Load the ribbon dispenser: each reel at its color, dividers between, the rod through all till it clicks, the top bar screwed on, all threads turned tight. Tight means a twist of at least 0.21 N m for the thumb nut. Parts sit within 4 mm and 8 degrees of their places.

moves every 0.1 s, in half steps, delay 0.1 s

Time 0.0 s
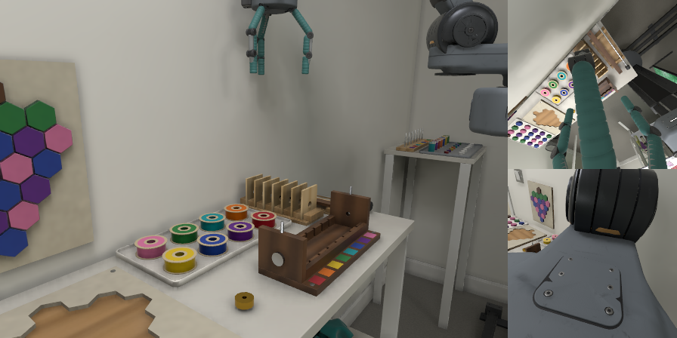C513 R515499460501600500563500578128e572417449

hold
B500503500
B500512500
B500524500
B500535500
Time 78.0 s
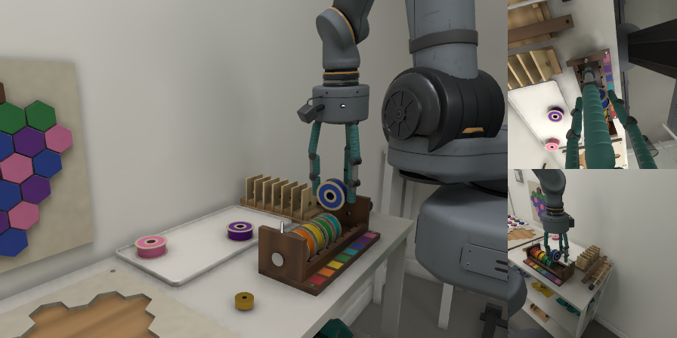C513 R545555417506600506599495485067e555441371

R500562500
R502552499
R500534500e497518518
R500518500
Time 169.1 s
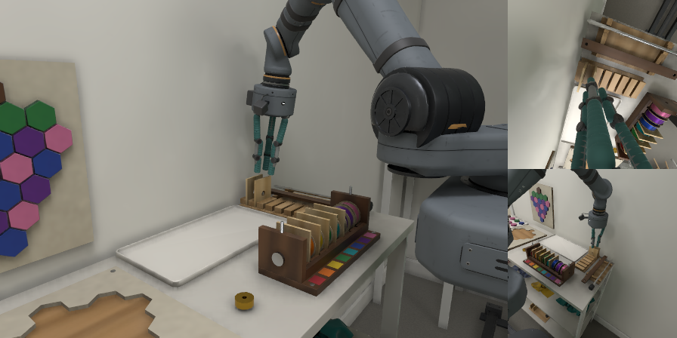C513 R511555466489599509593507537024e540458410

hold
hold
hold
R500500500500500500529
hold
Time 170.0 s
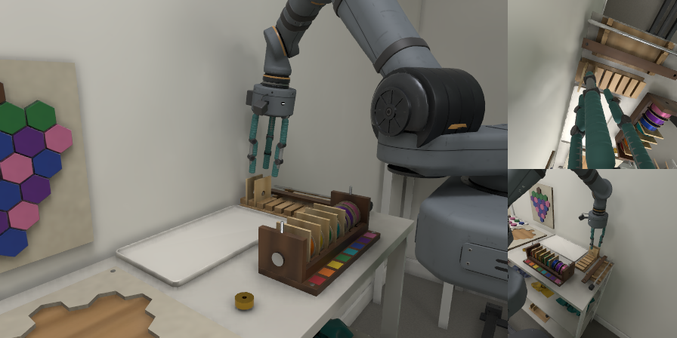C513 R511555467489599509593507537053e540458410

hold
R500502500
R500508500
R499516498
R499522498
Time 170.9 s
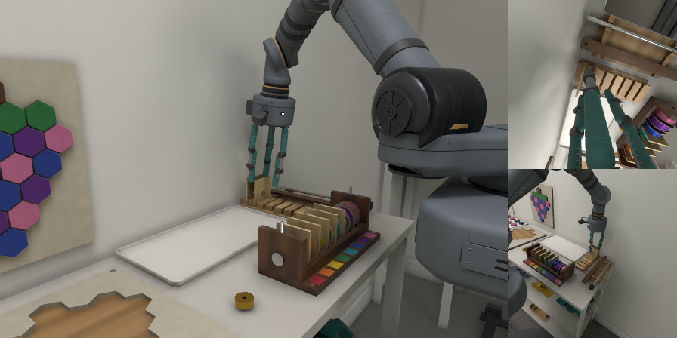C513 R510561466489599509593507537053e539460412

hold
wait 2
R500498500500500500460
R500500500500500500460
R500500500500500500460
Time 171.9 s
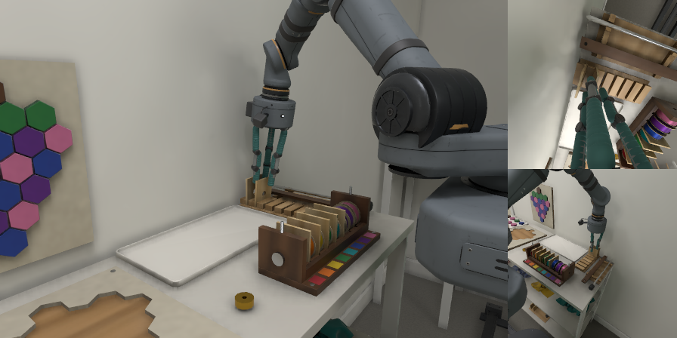C513 R510561466489599509593507537023e539461412

hold
hold
hold
hold
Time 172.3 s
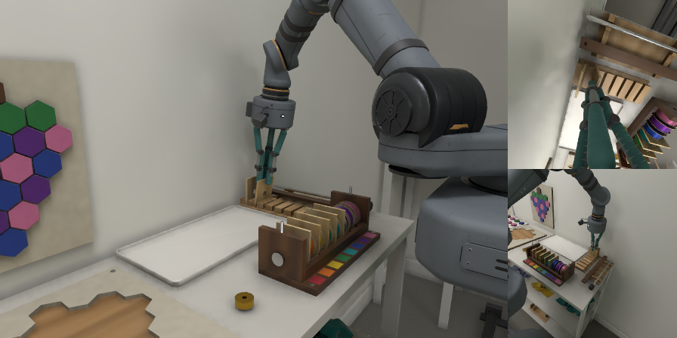C513 R511561466489599509593507537010e539461412

hold
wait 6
R500496500
R500490500
R504478494500496500500
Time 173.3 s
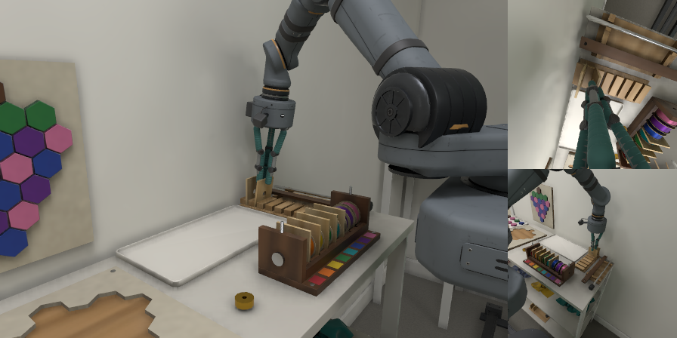C513 R511561466489599509593507537010e539460412

R512462485499490498500
R523448469501476496500
R534442451502460493500
R542446436501448491500
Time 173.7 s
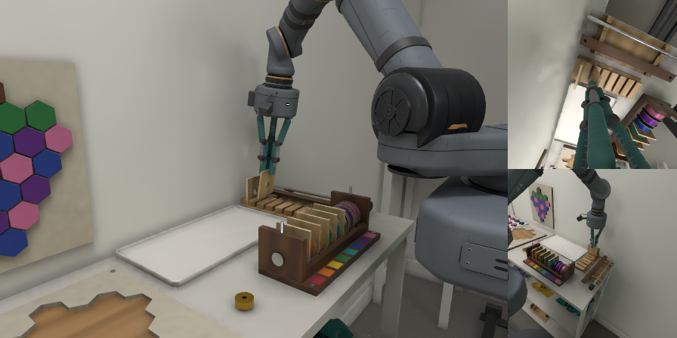C513 R513553463489599508589506546010e541455407

R547450425499438490500
R550456420499434490500
R551462420499432490500
R555472417499432490500
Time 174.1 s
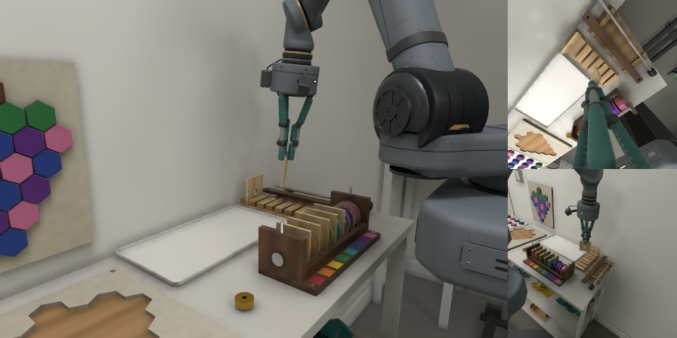C513 R522543450491599507565501576010e548446392

R556484414499432490500
R555494412497434491500
R553500413497434491500
R549510425497436491500
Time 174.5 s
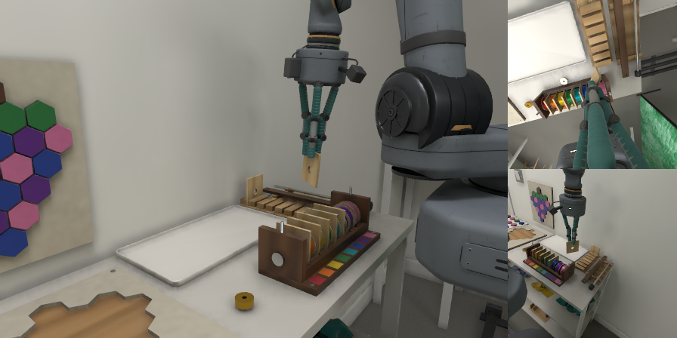C513 R535538429495600503514497599010e555441375

R539522441497442491500
R525528462496452493500
R511526484496468495500
R504520494499484496500
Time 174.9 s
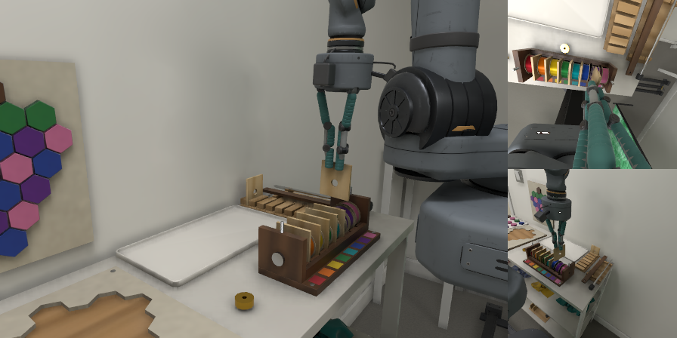C513 R543541416499600501471499596010e558440365

R499508498500494500500
hold
R500500500500500500500
hold
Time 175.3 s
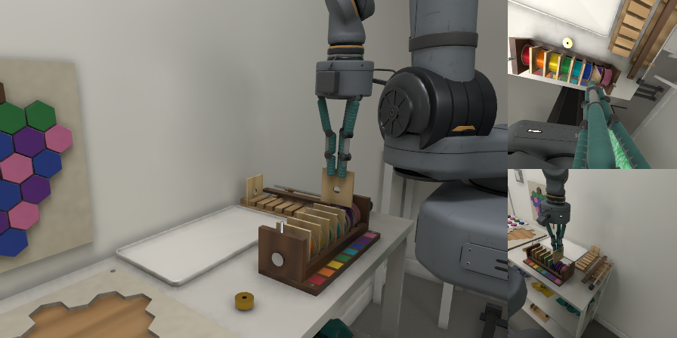C513 R544544415500600500464500593010e557440366

hold
hold
hold
R500502500
R500506500
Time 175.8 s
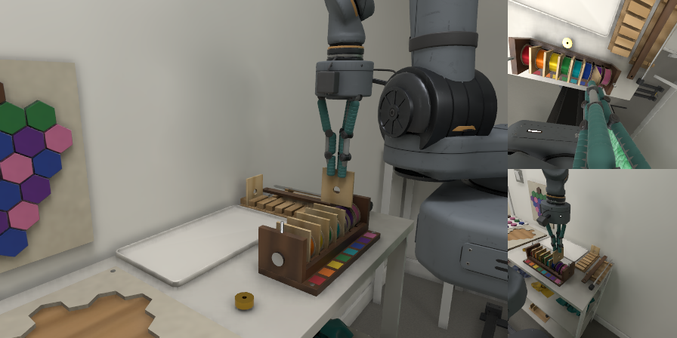C513 R544544415500600500464500593010e557440366

R502514499
R502524499
R501536502
R500544500
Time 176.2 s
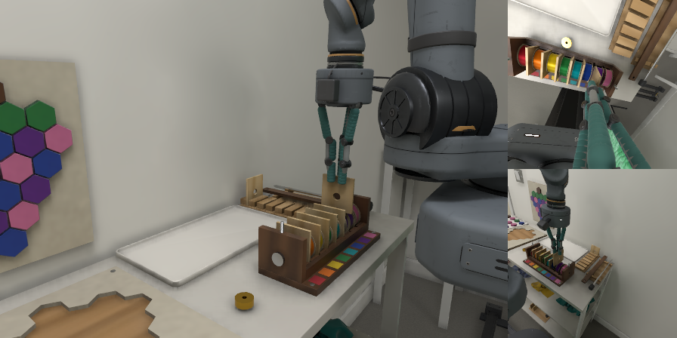C513 R544547415500600500464500593010e557440368

R500538500
R500528500
R500516500
R500508500
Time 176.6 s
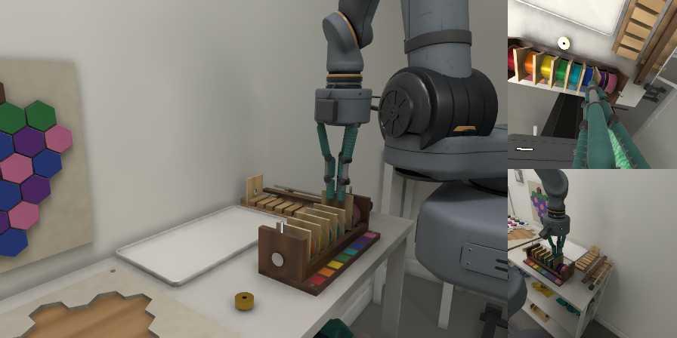C513 R544556415500600500464500593010e555441374

R500504500
hold
hold
R500508500
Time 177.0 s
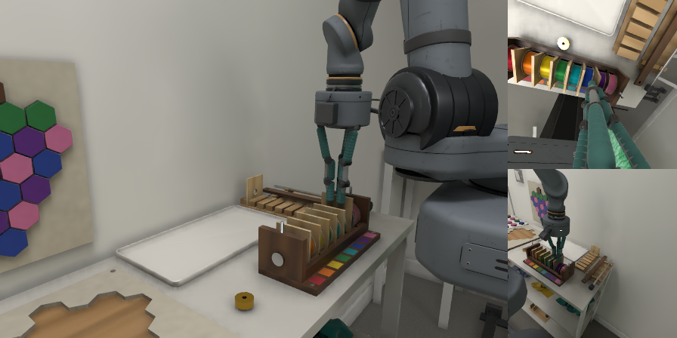C513 R544557415500600500464500593010e555441375

R500516500e494506508
R500518500e497508511
R500516500e495506510
Re498502507
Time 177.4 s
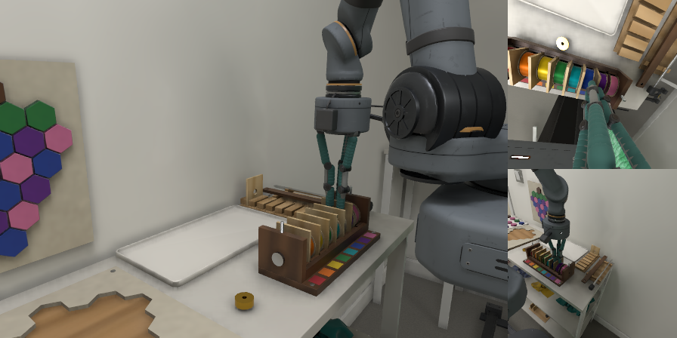C513 R544560415500600500464500593010e554442377

hold
hold
hold
R500500500500500500514
hold
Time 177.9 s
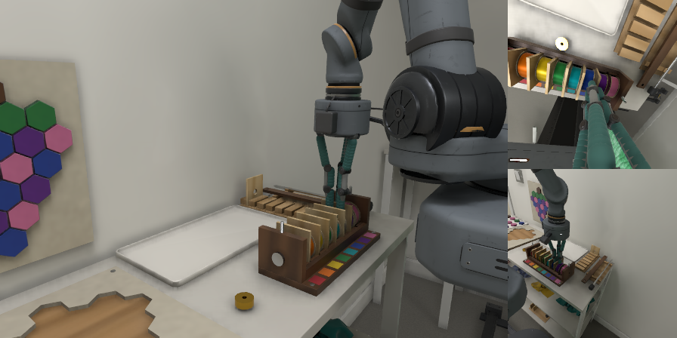C513 R544561415500600500464500593010e554443378

hold
hold
hold
hold
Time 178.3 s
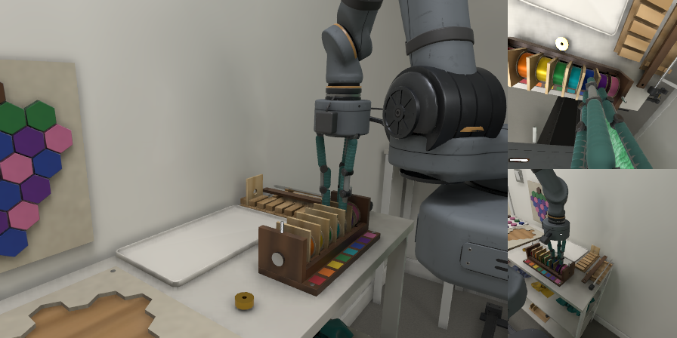C513 R544561415500600500464500593024e554443378

hold
R500498500
R500484500
R500464500
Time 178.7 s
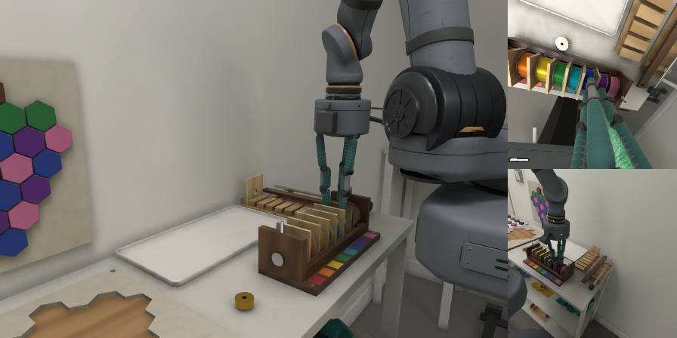C513 R544560415500600500464500593024e554443378

R499446503500506500500
R496436506500520500500
R490444514498540501500
R484466522498562501500
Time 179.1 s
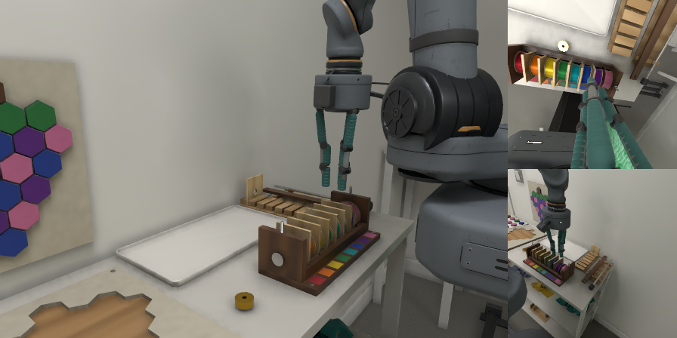C513 R543548416500600501474499596024e556441370

R480486530499578503500
R479496532499586503500
R478500530499590503500
R477502531499592504500
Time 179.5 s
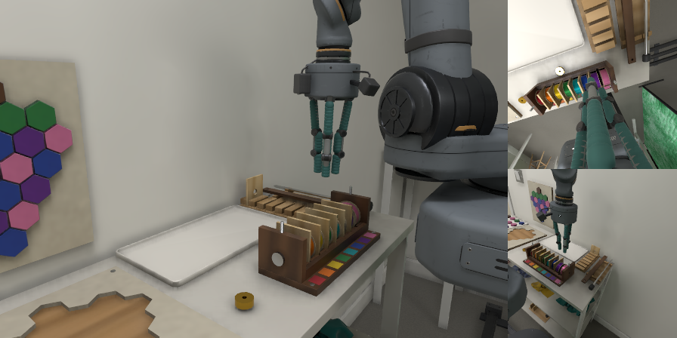C513 R539545423499600500533500594024e555441373

R477500533501590504500
R477498533501590504500
R479500532501592504500
R479500532499592504500
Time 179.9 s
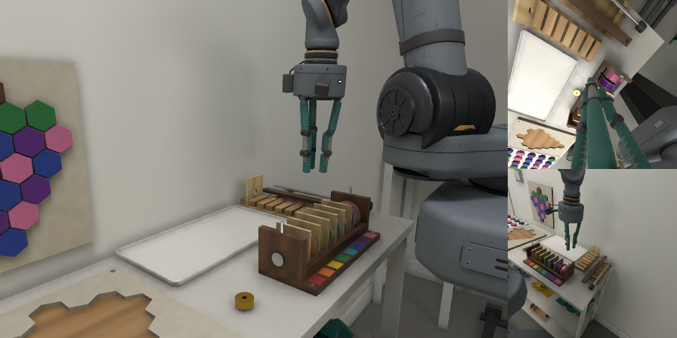C513 R534545430498600501586501551024e553442380

R477500533499590504500
R477500533499590504500
R478500530499590504500e489518516
R478500530500590506500e489516518
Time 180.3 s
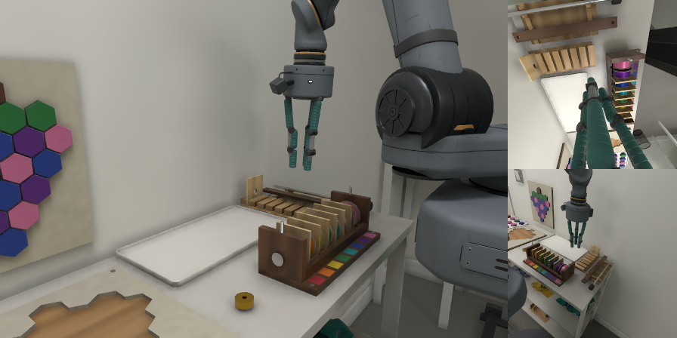C513 R529545437497600502599503485024e550444386

R478500530500592506500e490508522
R478500535497590505500e490512520
R478500535497590505500e489514523
R478500528498590507500
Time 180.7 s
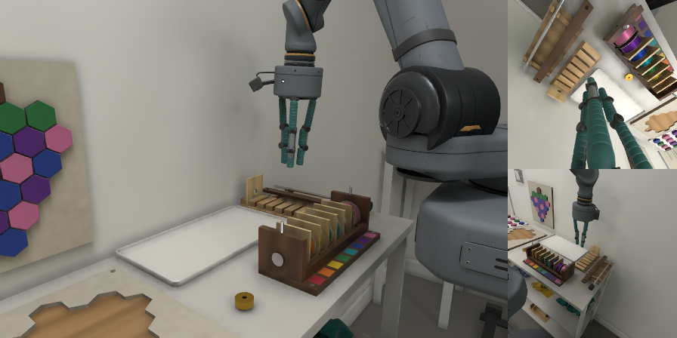C513 R524545444496600503566505425024e547447391

R478500530498590507500
R479500532496590508500
R479500532496590508500
R477500533496592508500
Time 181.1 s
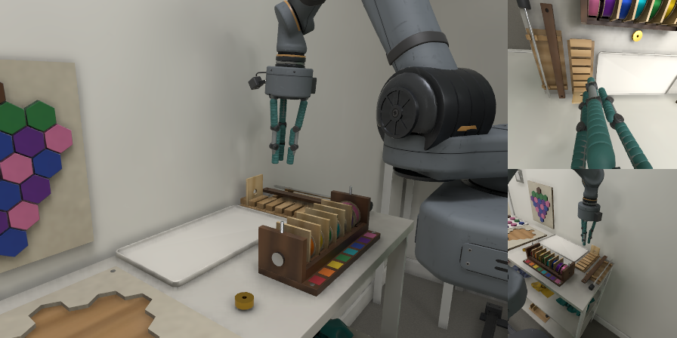C513 R519545451494600504503504400024e545450396

R477500533494590508500
R478500530494590508500
R479502532496588506500
R477506533496586506500
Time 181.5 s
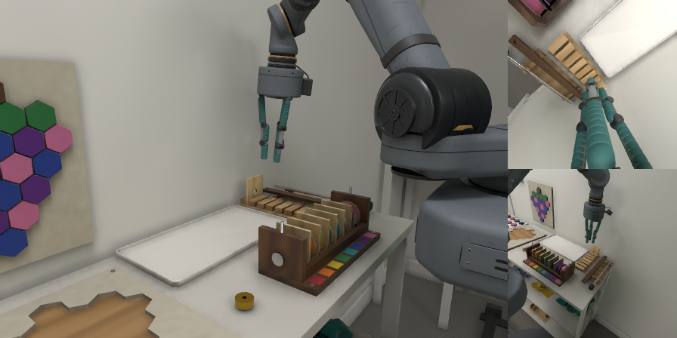C513 R515545458492600505438499422024e542453402

R474518536497572505500
R471534541497552505500
R473542540499532504500
R479540532501514502500e483538527
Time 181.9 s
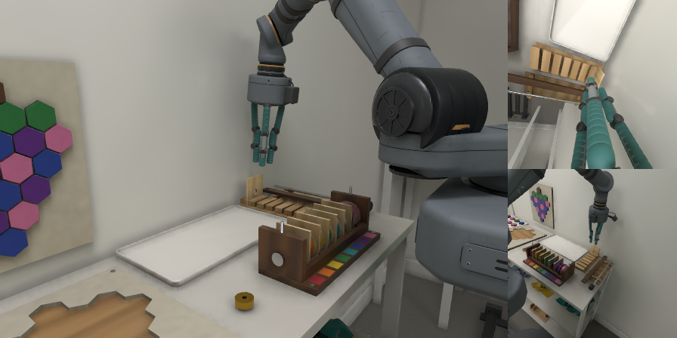C513 R509550467492600506409495460024e538459410

R487526519e490526514
R496510506
hold
R500500500
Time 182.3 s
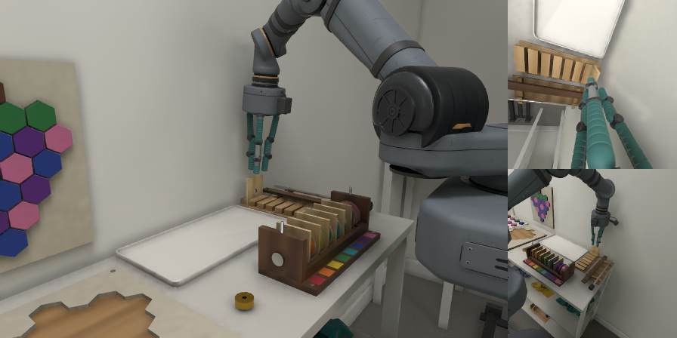C513 R506555470492599506407495463024e536464414

hold
hold
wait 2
R500504500500500500511
R499508498
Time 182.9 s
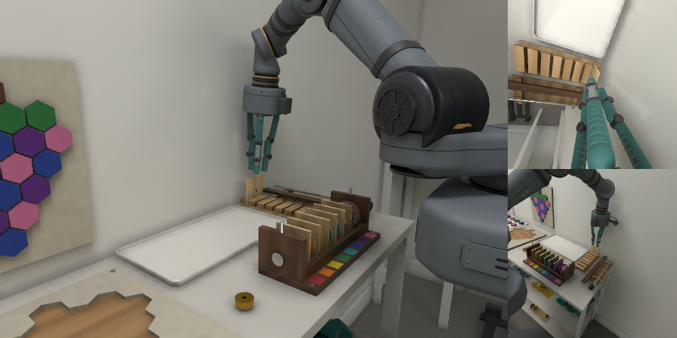C513 R506555470492599507407495463024e536464414

R499516498
R499520498
R501522497
R500522500
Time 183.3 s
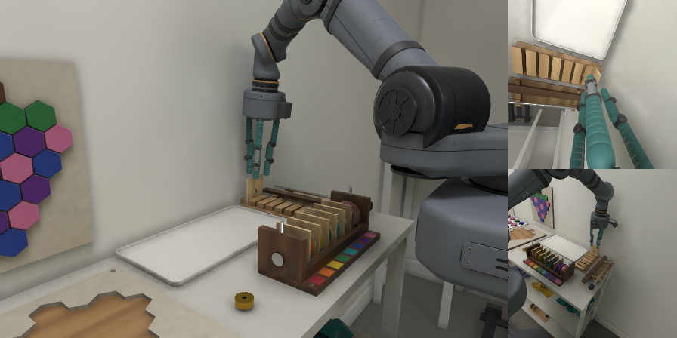C513 R506558470492599506407495463035e535466414

R500516500
R500510500
R500506500
R500502500
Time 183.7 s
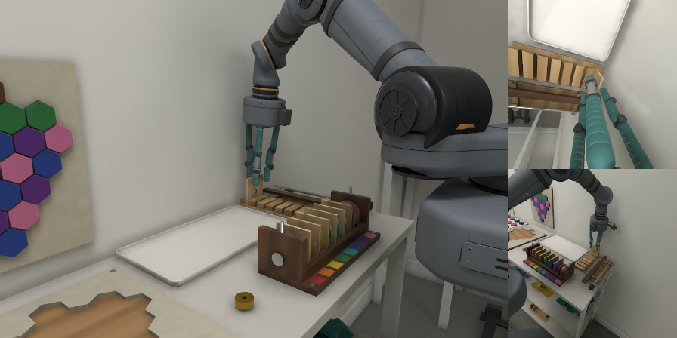C513 R506561470492599506407495463035e535467415

hold
hold
R500500500500500500471
hold
hold
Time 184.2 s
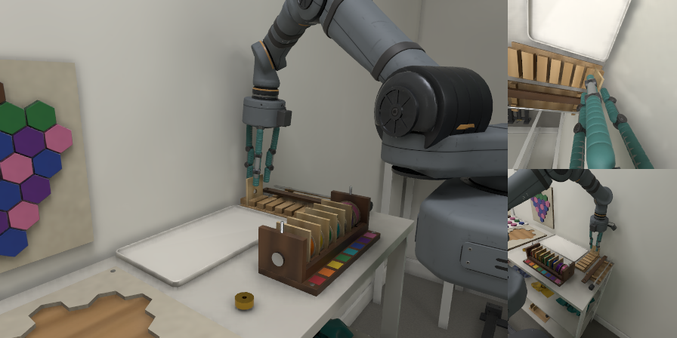C513 R506562470492599507407495463035e535467415

hold
hold
hold
hold
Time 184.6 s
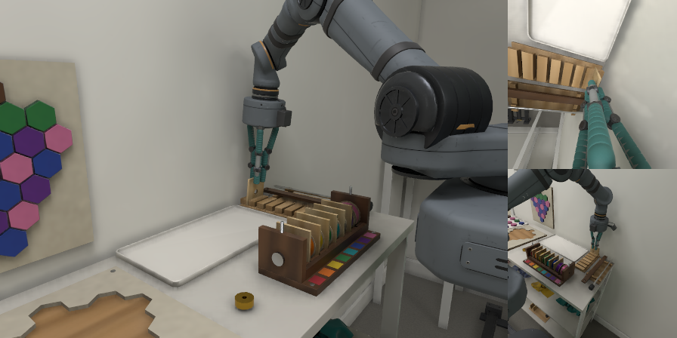C513 R506562470492599507407495463011e535467415

hold
hold
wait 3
R500498500
hold
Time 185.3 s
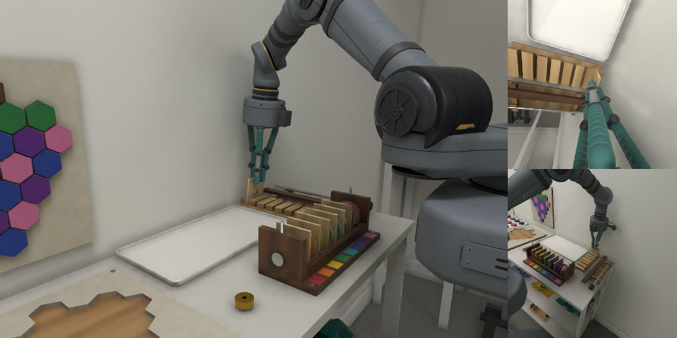C513 R506562470492599507407495463010e535467415

R502490499
R503478497500498500500
R511466488500492500500
R522452478499480498500
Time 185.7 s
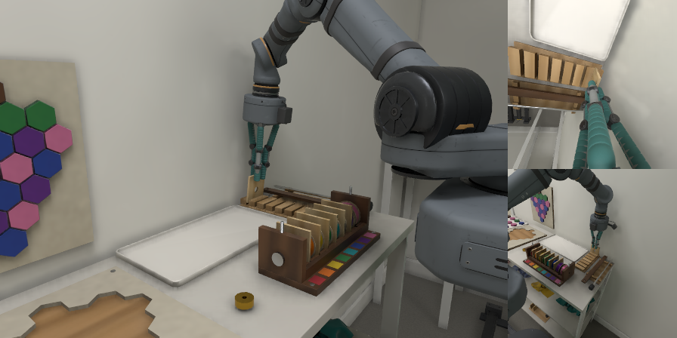C513 R506560470492599507407495462010e536466414

R536446461501466496500
R550446448500452494500
R559450436500442494500
R562454433499438492500
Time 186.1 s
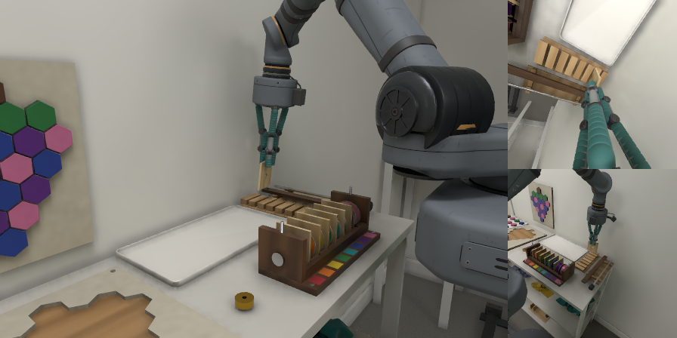C513 R514548461492600506420497441010e541457405

R565460430499436492500
R565468428499436492500
R567478427499436492500
R570488424497436492500
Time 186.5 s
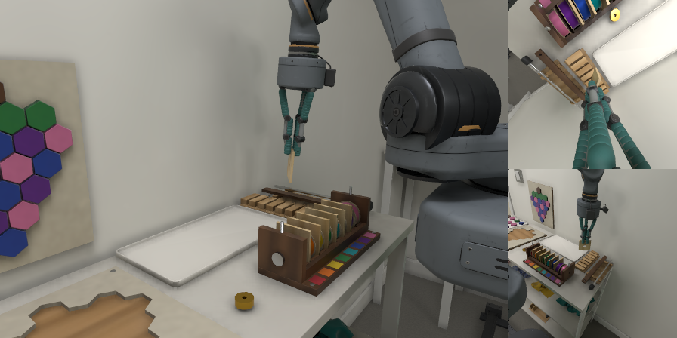C513 R526540448494600504451501413010e549447390

R570496424497436492500
R567502427497436492500
R559510436497440492500
R545522451496448493500
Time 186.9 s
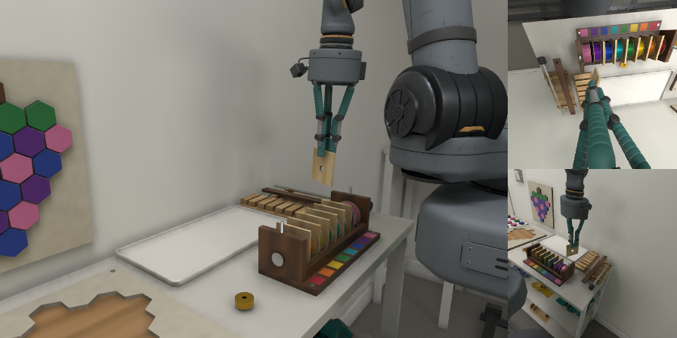C513 R541538432496600503497503400010e556442375

R528528470496460495500
R513526487499472496500
R503518497499484498500
hold
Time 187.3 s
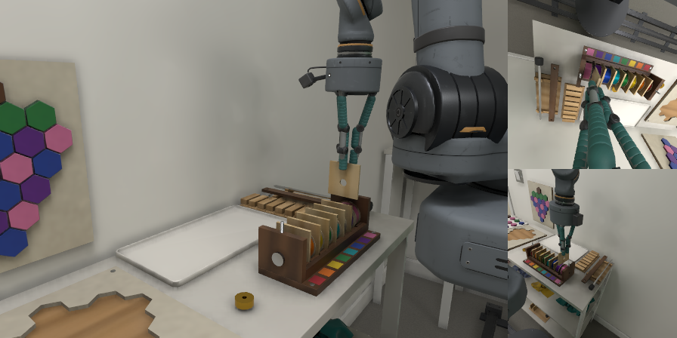C513 R550542423499600500532500405010e558441371

hold
R500500500
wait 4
R500502500
R499504498
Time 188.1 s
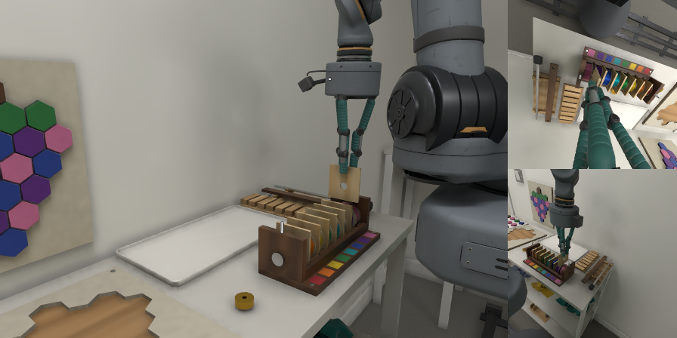C513 R550544423500600500536500407010e557441372

R497506499
R497508499
R500508500
R500508500
